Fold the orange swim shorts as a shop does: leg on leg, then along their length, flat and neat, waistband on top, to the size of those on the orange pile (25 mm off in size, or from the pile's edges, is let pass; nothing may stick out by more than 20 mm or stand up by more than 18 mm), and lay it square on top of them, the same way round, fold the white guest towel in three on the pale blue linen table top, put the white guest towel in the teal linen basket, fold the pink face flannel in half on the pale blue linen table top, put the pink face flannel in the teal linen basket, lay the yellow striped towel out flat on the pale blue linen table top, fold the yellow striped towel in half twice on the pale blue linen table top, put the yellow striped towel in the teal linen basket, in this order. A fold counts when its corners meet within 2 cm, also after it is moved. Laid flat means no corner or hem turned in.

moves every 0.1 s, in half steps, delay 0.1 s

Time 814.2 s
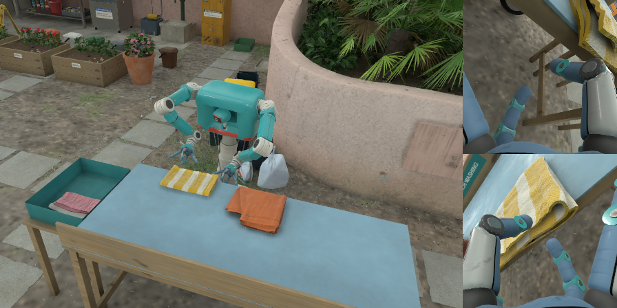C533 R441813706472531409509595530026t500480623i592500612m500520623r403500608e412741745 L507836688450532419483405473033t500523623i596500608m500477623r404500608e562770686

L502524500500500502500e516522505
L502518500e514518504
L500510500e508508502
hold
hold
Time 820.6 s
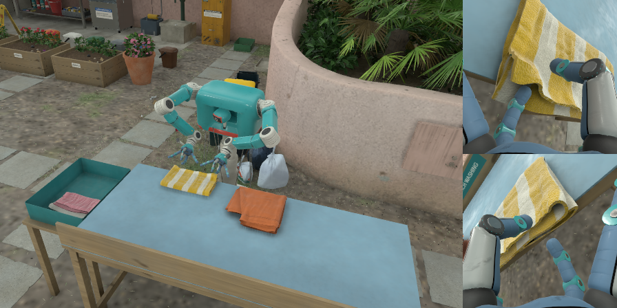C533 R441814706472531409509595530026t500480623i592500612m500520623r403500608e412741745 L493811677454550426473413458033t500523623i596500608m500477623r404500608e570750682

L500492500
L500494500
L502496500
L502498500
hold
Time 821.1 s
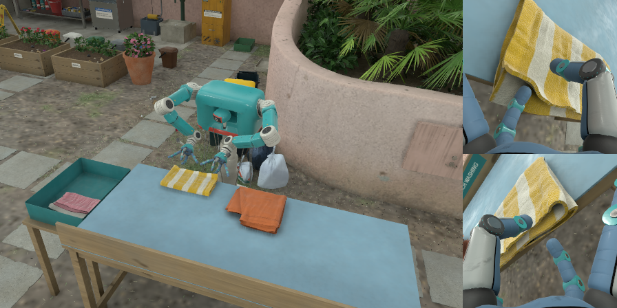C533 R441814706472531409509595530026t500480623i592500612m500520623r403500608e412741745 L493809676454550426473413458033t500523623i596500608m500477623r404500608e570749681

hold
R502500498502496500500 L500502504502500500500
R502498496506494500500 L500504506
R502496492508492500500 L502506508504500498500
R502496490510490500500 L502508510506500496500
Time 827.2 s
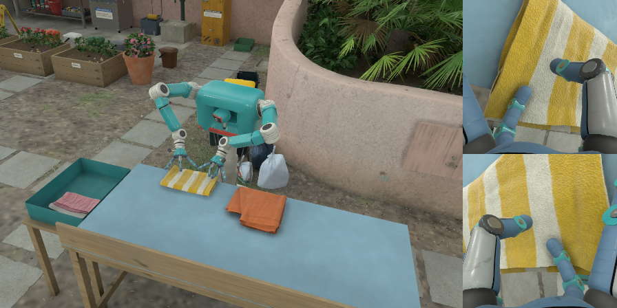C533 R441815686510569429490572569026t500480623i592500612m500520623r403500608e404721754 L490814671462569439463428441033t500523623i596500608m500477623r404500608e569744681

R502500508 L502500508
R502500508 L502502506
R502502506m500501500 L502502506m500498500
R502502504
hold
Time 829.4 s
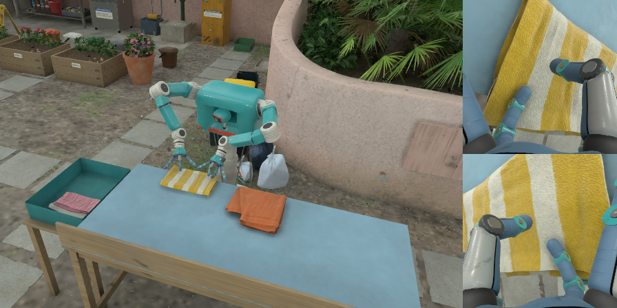C533 R440813684510569429490572569027t500480623i592500612m500520623r403500608e404720754 L489812669462569439463428441033t500523623i596500608m500477623r404500608e570743681

R502512502 L500514502
R502514502 L500514502
R500514502m500499500 L500514500
R500510500 L502512500
R500506502m500501501 L502508504m500499500
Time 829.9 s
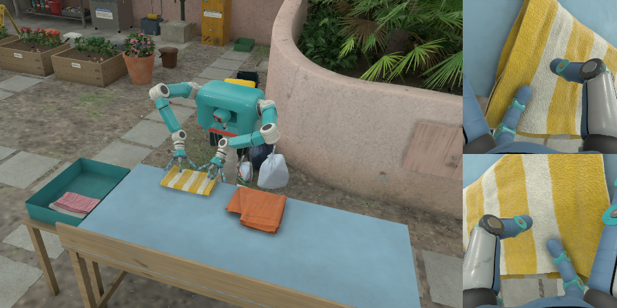C533 R440816684510570429490572569025t500480623i592500612m500519623r403500608e404723753 L489815668462569439463428441032t500523623i596500608m500478623r404500608e569745681

R502504502 L502504504
R502504504m500503501 L502504506m500497501
R502502506 L502504506m500496501
R502502506m500505502 L502504508m500495502
R502502506 L502502508m500494502
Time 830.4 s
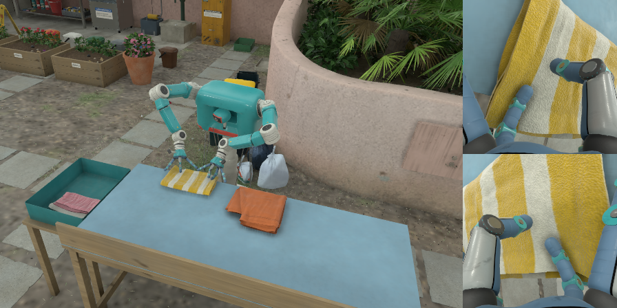C533 R441816684510569429490572569023t500480623i592500612m500517622r403500608e404723753 L489816669462569439463428441030t500523623i596500608m500480622r404500608e569745681

R502502508m500506502 L504502508
R504502508 L504502506m500494502
R504504506m500506502 L502504506m500493502
R502504506m500506502 L502504506
Rm500506502 Lm500493502
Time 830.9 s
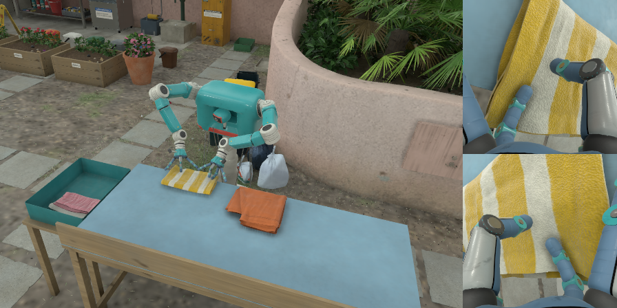C533 R441816686510569429490572569025t500480623i592500612m500518623r403500608e404723754 L490816671462569439463428441031t500523623i596500608m500479623r404500608e570746681

R500502502m500507502 Lm500493502
Lm500492502
hold
Rm500507501 Lt500511500
Lt500519502
Lt500522502
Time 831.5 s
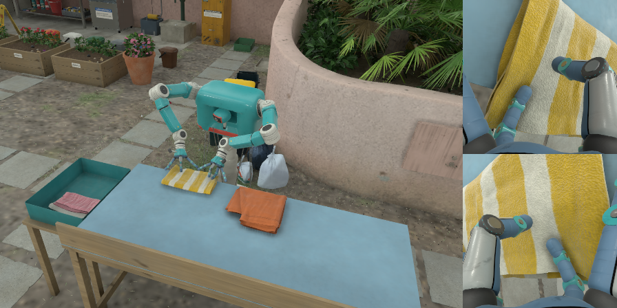C533 R441816686510569429490572569026t500480623i592500612m500520623r403500608e403723754 L490816671462569439463428441038t500529623i596500608m500478623r404500608e570746681

Lt500522500
Rm500506502 Lt500519498
hold
hold
hold
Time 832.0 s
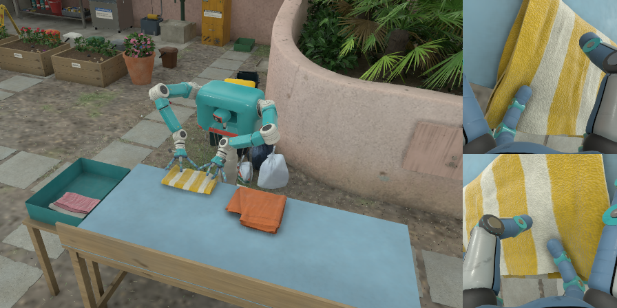C533 R441816686510569429490572569027t500480623i592500612m500520623r403500608e403723754 L490816671462569439463428441067t500558623i596500608m500478623r404500608e570746681

Lt500501500
Rm500505502
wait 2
R500498502t500491500m500515502 L500498502
R500492502t500482500m500526500 L500494502
R500488502498500500500t500476500m500537498 L500490502498500502500
R500484502t500477500m500541495 L502486502
R500482502498500500500m500536494 L500484504498500502500
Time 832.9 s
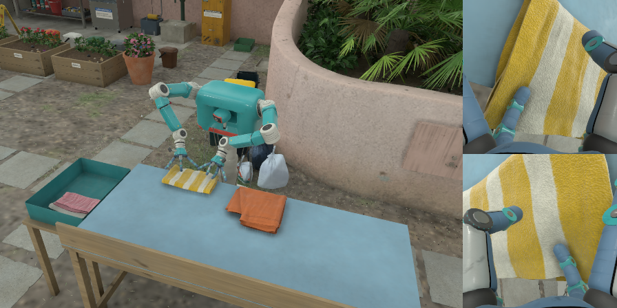C533 R442814686510569428490572568059t500464623i592500612m500536623r403500608e403721754 L490814671462569439464428441072t500560623i596500608m500474624r404500608e570745681

R500482502496500500500m500529493 L500484504
R498482502m500515495 L500488506496500502500
R500484504496500500500m500491503 L502492506
R502490506492500498500m500481506 L502498510492502502500
R504492510488500498500m500481505 L504500514488504502500
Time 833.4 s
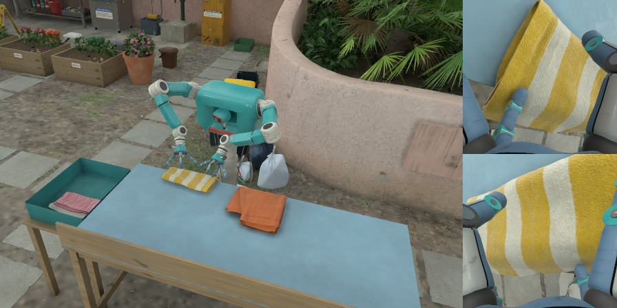C533 R442809686510567427490574566108t500449623i592500612m500570618r403500608e403718756 L490811672461567437465426443076t500560623i596500608m500471625r404500608e570743681

R503494518488500498500 L505504522488504502500
R507492522488500498500 L507504528488504504500
R507494528486500498500 L509504532486504504500
R507494530486500498500 L509504532486504504500
R507496532488500496500m500499500 L507504532486504504500
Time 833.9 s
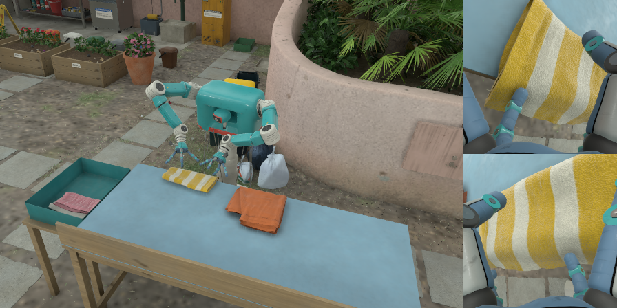C533 R443806691511558419492581558090t500449623i592500612m500552623r403500608e397722759 L492810678456558432465419453076t500560623i596500608m500471625r404500608e569747681

R507498530488500498500 L507504532486504502500
R507500528486500498500 L507504528488504502500
R507502524486500498500 L507506524488506504500
R505504522486500498500 L505508522484504505500
R505508520486500498500 L505512518482502503500
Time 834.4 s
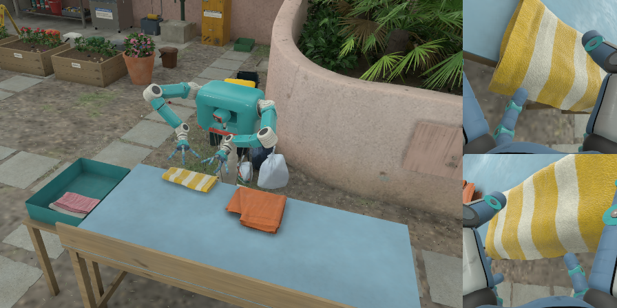C533 R444805698512548413493588547089t500449623i592500612m500551623r403500608e392728762 L493811685451548427467413465076t500560623i596500608m500471625r404500608e566752682

R503512518484500497500 L505516516482504503500
R503514518484500497500e494534500 L505520516482504503500
R503518516484500499500e494538502 L505524516482502503500
R503522516484500499500e494542502 L502524514482502503500
R500524514484500497500 L502526512482502503500
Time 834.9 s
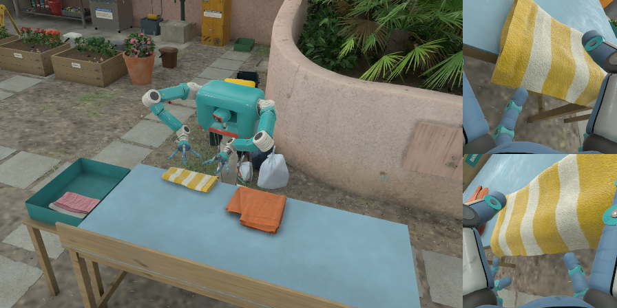C533 R445808703513535407495594534089t500449623i592500612m500551623r403500608e389739763 L494814690448534422468407481076t500560623i596500608m500471625r404500608e561760684

R500522510484500497500 L502526510482502503500
R498522508484500499500 L502526506484502503500
R498520506484500499500 L500524504484504503500e494528508
R498520502486500498500 L500522502484502501500e502532508
R500520500488500498500 L500522502486500500500e504532510
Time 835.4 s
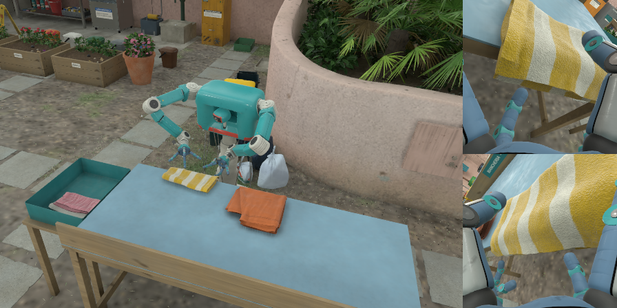C533 R445813705514520403497598520089t500449623i592500612m500551623r403500608e388751764 L494821692446520419470405496076t500560623i596500608m500471625r404500608e557769687

R500518500488500498500 L500522500486500502500e504528510
R498520502488500498500 L500522500486502502500e504528510
R498520502488500498500 L500522500486502500500e504528510
R498520502488502498500 L500522500486500500500e504528512
R500520502488500498500 L500520500488500500500e504524512
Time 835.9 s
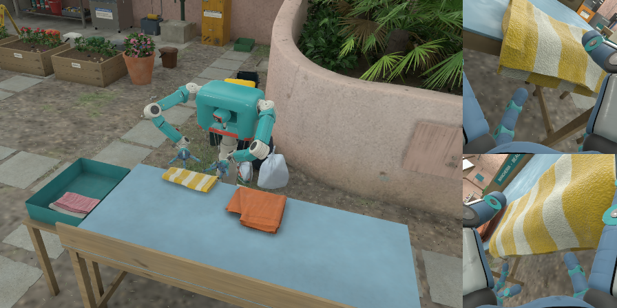C533 R445818705514509401499600509089t500449623i592500612m500551623r403500608e389760764 L494826692445509417471405509076t500560623i596500608m500471625r404500608e558778690

R500516502490500498500 L500518500488502500500e506522510
R498514500492500498500 L500516500490502500500e508518508
R500512500 L500512500494500500500e508514506
R500506502498500500500 Le506506502
hold
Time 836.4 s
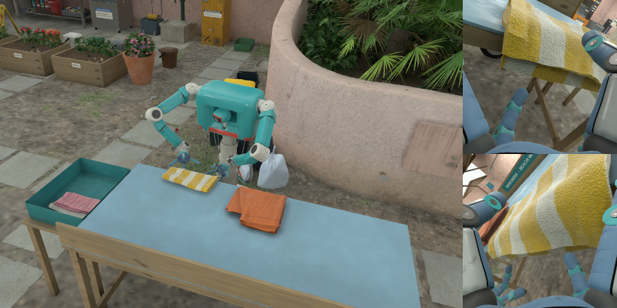C533 R444822705514500401500600500089t500449623i592500612m500551623r403500608e391767765 L494830691444501417471406519076t500560623i596500608m500471625r404500608e560784693

hold
hold
R502502500 L500500500500502502500t500488500m500482498
R502504500500500502500 Lt500491500m500478498e516502497
L502498500502502502500
R502506502498500502500 L504496502502502504500e522504497
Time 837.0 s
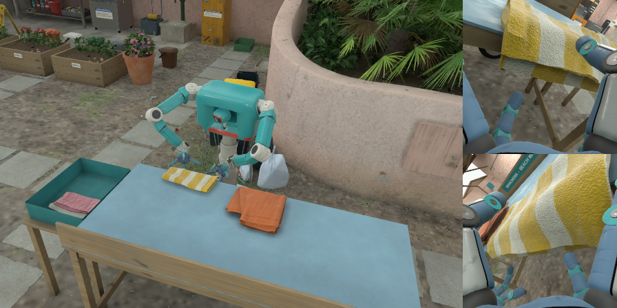C533 R444822705514500401500600500089t500449623i592500612m500551623r403500608e391767765 L494830691444500417472406519080t500552623i596500608m500459624r404500608e561785693

R502506502498500504500 L502494502502502506500e522502497
R504506500 L502496500504502504500e522502497
R504506500500500504500 L502494498504504504500e524498497
R504508500500500506500 L502494500504504506500
R504506502 L502494500504504506500
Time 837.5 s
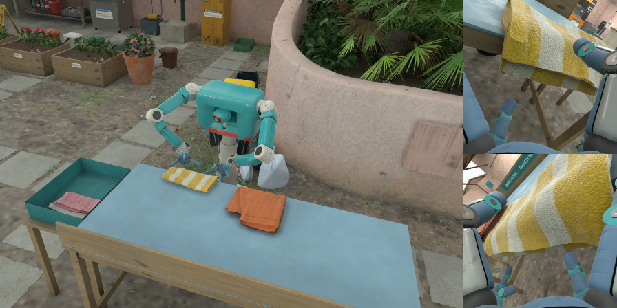C533 R445823705514500401497600500089t500449623i592500612m500551623r403500608e392768764 L494828691442501419476404516088t500551623i596500608m500449623r404500608e567786693

R504508502498500504500 L502494500504504506500
R502506500498500504500 L502494498504506506500
R502506500500500506500 L502496498504506506500
R502504500500500506500 L502496500504504506500
R502504502498500504500 L500496500504504506500
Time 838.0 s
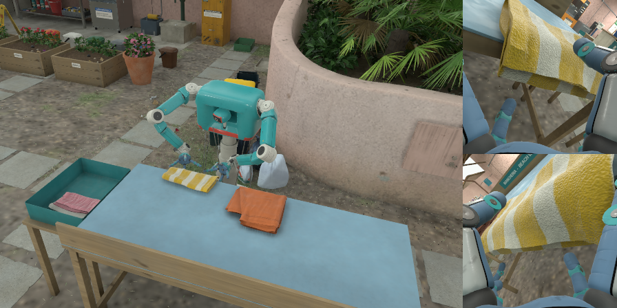C533 R446824705514500401492600499089t500449623i592500612m500551623r403500608e393769764 L495826690438501421482402513088t500551623i596500608m500449623r404500608e570784692

R502504502498500504500 L500496498504504506500
R502504500500500504500e496504506 L502498498504504506500
R502502500500500506500e490504510 L502500498504504506500
Re490502510 L500500498504504504500
R500502500498500502500
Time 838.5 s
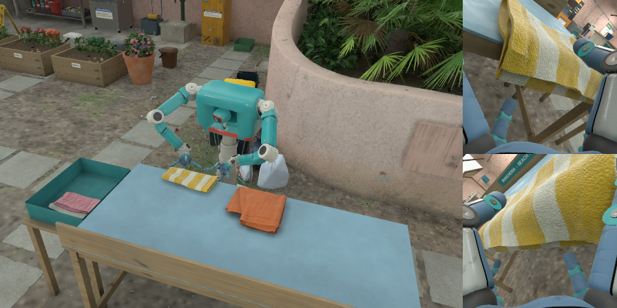C533 R446825705514500401487599499089t500449623i592500612m500551623r403500608e393771765 L495825690435500424488401510088t500551623i596500608m500449623r404500608e572783691

R500502498 L500500498500500502500
R500502498 L500502496
R498500496 L498502494
R498500492 L498502492
R498502490 L498502492
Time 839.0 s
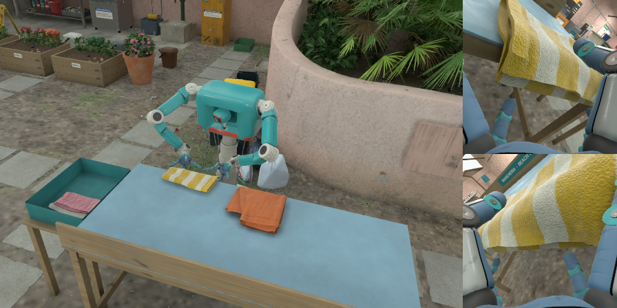C533 R446825704514500401487599498089t500449623i592500612m500551623r403500608e392771765 L494825689435500424490401509088t500551623i596500608m500449623r404500608e572782690

R500502490 L498502492
R498502490 L498502490
R498502488 L498500488
R498500488 L498500488
R498500486 L498502488
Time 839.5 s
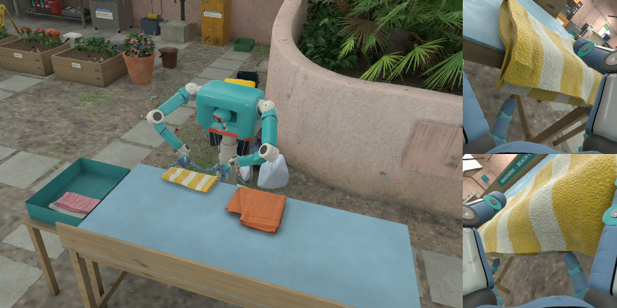C533 R445825701514500401486599498089t500449623i592500612m500551623r403500608e393771765 L494825686435500424490401509088t500551623i596500608m500449623r404500608e573781690

R496502486 L496502488
R496502486 L496502488
R496502488 L498500490
R498502490 L498500492
R498502490 L498502492
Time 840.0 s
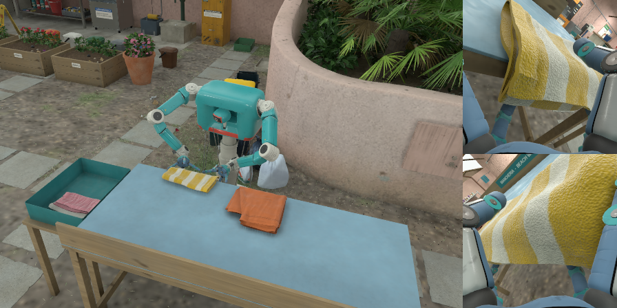C533 R444825697514500401487599498089t500449623i592500612m500551623r403500608e393770764 L493825682435500424489401509088t500551623i596500608m500449623r404500608e573780689

R498502492 L498502494
R500500494 L498502496
hold
Ri502500498 L500502500
R500502500
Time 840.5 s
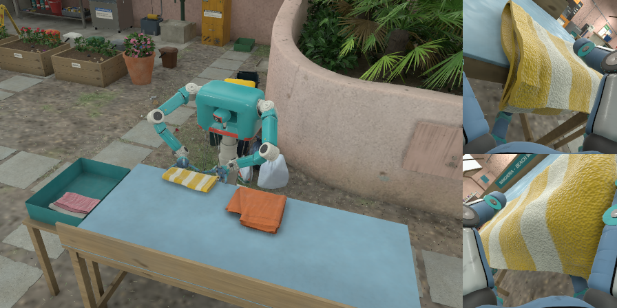C533 R444825695514500401486599498089t500449623i592500612m500551623r403500608e394770763 L492825681435500424490401509088t500551623i596500608m500449623r404500608e573780689

hold
Ri502500498
Lm500510500
Lm500512500
Lm500511500
Lm500510500
Ri504500497 Lm500509500
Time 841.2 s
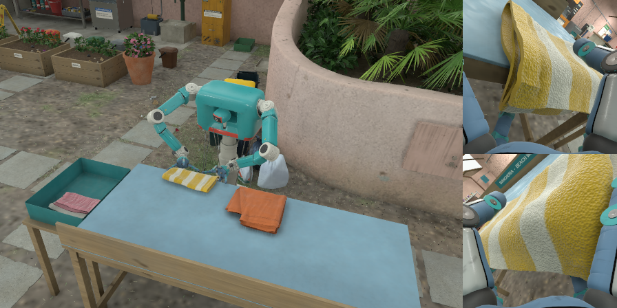C533 R443825695514500401486599498089t500449623i590500614m500551623r403500608e394770763 L492825681435500424489401509078t500551623i596500608m500459623r404500608e573780689

Lm500507500
hold
Ri503500497
Ri503500497
Ri503500497
hold
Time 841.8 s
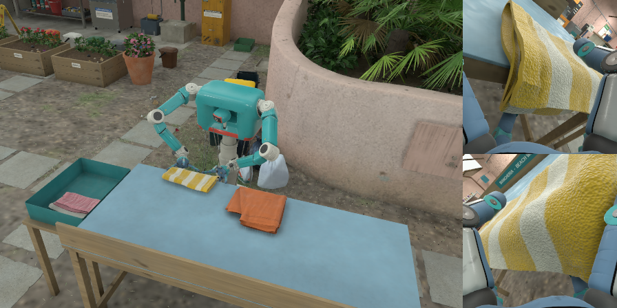C533 R443825695514500401486599498089t500449623i593500611m500551623r403500608e394770763 L492825681435500424489401509069t500551623i596500608m500468623r404500608e573780689

hold
Rm500488500
Ri503500497
Rm500489500
Rm500490500
Rm500490500
Rm500491500
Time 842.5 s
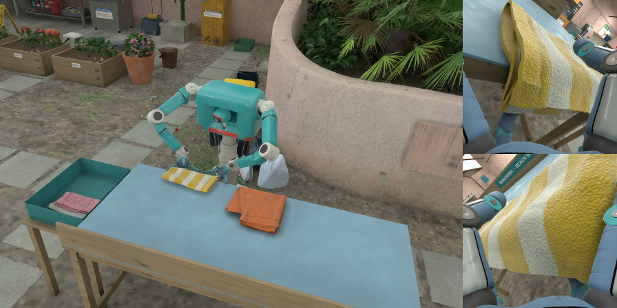C533 R443825695514500401487599498078t500449623i593500611m500540623r403500608e394770763 L492825681435500424489401509069t500551623i596500608m500468623r404500608e573780689

hold
hold
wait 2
Rt500505500i502500498m500501500
Rt500501500m500520500
Rt500499500i502500498m500523499
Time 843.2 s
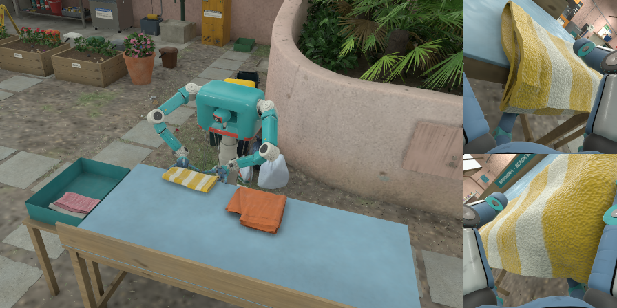C533 R444825695514500401487599498071t500451623i593500612m500535623r403500608e394770763 L492825681435500424489401509069t500551623i596500608m500468623r404500608e573780689

Ri502500498m500522498
Ri504500496m500508499
Rm500498500
Rm500495501
R502502504m500495501
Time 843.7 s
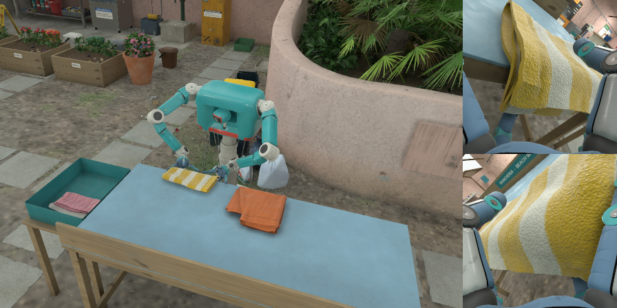C533 R443825695514500401486599498092t500449623i592500612m500555623r403500608e394770763 L492825681435500424489401509069t500551623i596500608m500468623r404500608e573780689

Rm500497500
R500504504
hold
hold
R500502502
R502502504
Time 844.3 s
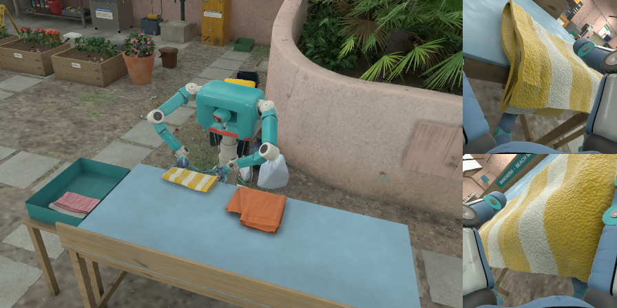C533 R444825695514500401486599498089t500449623i592500612m500551623r403500608e394770763 L492825681435500424489401509069t500551623i596500608m500468623r404500608e573780689

hold
R502504504
R502504506
R502504508
R502504510
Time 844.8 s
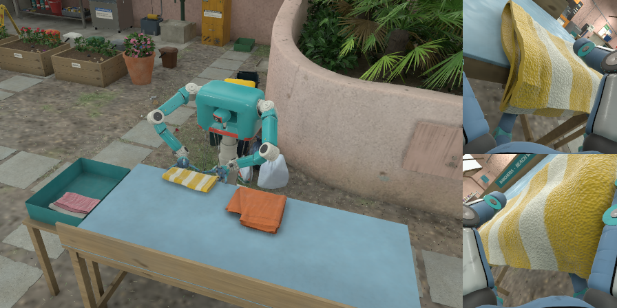C533 R444826696514500401486599498089t500449623i592500612m500551623r403500608e394771764 L492825681435500424489401509069t500551623i596500608m500468623r404500608e573780689

R502504512
R502504512
R502504512
R502504512
R502506512
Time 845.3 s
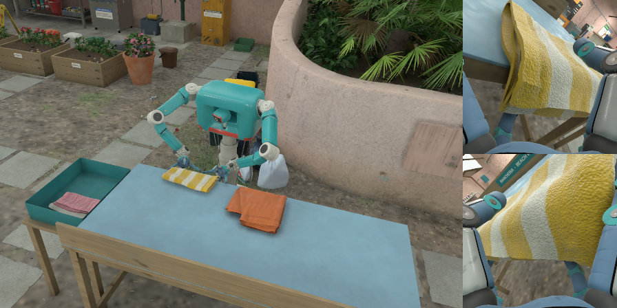C533 R444827699514500401487599498089t500449623i592500612m500551623r403500608e393772765 L492825681435500424489401509069t500551623i596500608m500468623r404500608e573780689

R502506512
R504506512e500496498
R502506512
R502506512
R502508510500500498500
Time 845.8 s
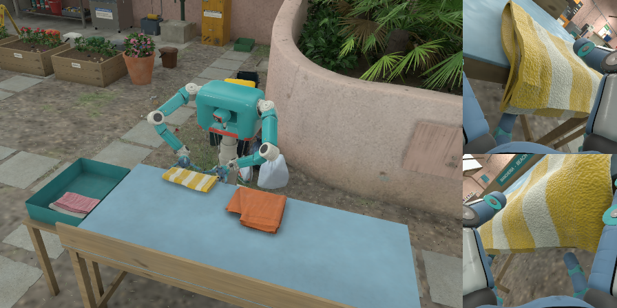C533 R445828702514500401486599498089t500449623i592500612m500551623r403500608e393772765 L492825681435500424490401509069t500551623i596500608m500468623r404500608e573780689

R502510510
R502510510500500498500
R502512510500500498500
R502512510500500498500
R502514510500500496500
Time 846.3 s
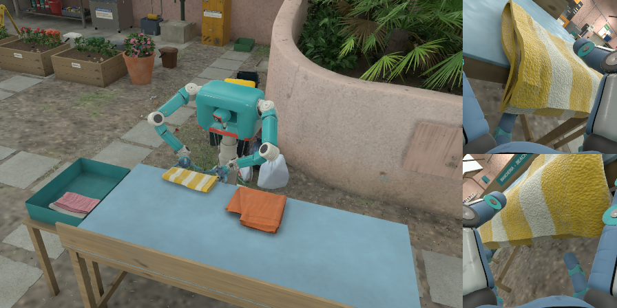C533 R445830705514500401488599498089t500449623i592500612m500551623r403500608e393775766 L492825681435500424489401509069t500551623i596500608m500468623r404500608e573780689

R502516508
R502516508502500498500
R500516510502500498500
R500518510500500498500
R500520510500500498500
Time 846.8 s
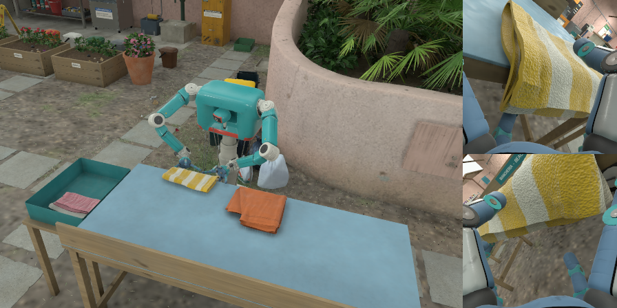C533 R446834707514500401491600499089t500449623i592500612m500551623r403500608e394778768 L492825681435500424489401509069t500551623i596500608m500468623r404500608e573780689

R502518508500500498500
R500516506500500498500
R500512506500500498500
R500510504
R500506502
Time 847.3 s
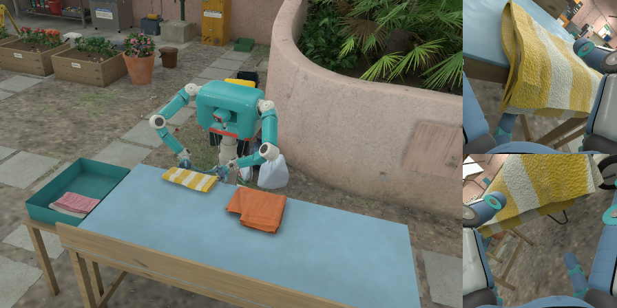C533 R446838709514500401493600499089t500449623i592500612m500551623r403500608e395781769 L492825681435500424489401509069t500551623i596500608m500468623r404500608e573780689

hold
hold
R500504500498500498500
R500506500494500498500
R498506498492500498500e508508498
R498508498490500496500e510510498
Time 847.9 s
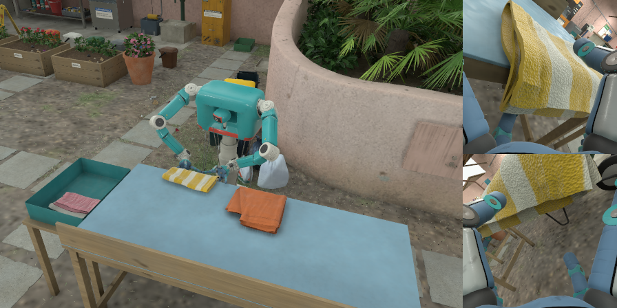C533 R446839709515498401494600497089t500449623i592500612m500551623r403500608e396783769 L492825681435500424489401509069t500551623i596500608m500468623r404500608e573780689

R496510496486500496500
R496512496484500497500
R496512496484500497500
R496512496486500496500
R496512496486500496500
